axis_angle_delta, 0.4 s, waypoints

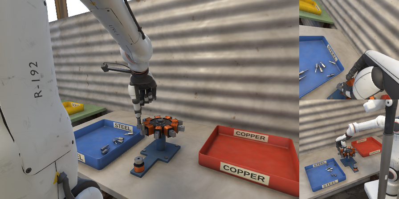R 503 292 186, 1 0 -100, 77 63 0, 7, tips 22 46 177, 22 87 178, 9 62 105, -14 57 94, -31 55 84. Base. Camera 33 -207 414, 71 66 -24, 67 -74 -3

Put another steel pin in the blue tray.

position: 0.0 -0.1 -2.9; rotation: -0.43 0.22 0.87 0.7; gripper: 0.7; index: 0.0 0.0 0.0; middle: 0.0 0.0 0.0; little: 0.0 0.0 0.0
base: 0.0 0.0 0.0
